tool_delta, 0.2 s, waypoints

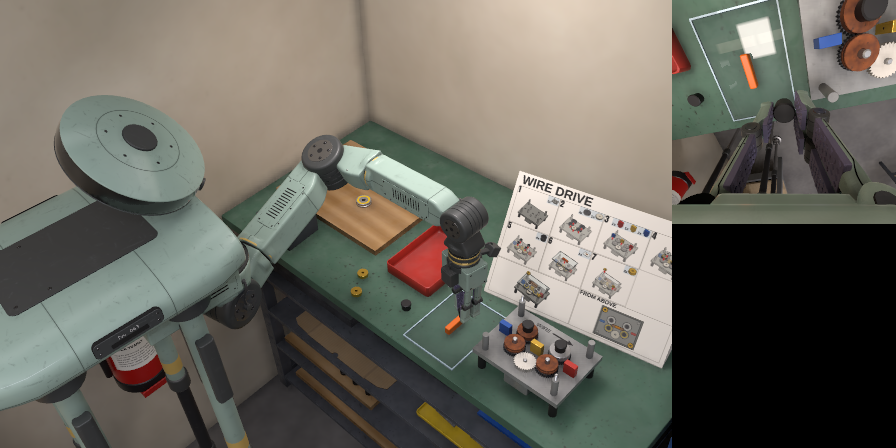R 146 1192 1052, 1 100 0, 51 -1 -86, 23. Camera 1335, -7 66 75, 99 10 0

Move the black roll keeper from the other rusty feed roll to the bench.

R479450515500499500491
